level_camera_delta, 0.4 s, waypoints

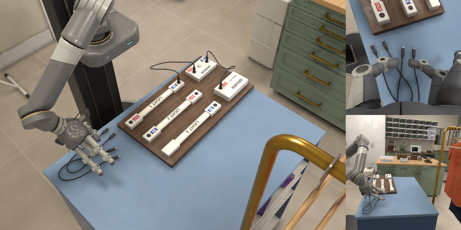R -309 1065 738, 57 81 15, 38 -10 -92, 21, tips 0 -23 158, 30 124 157, 0 21 160, -30 123 159. Base. Camera 1988, -3 77 63, 100 3 0

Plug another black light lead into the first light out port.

R503518495499505500501t500499500i500500500m500500500r500502498 B500500500
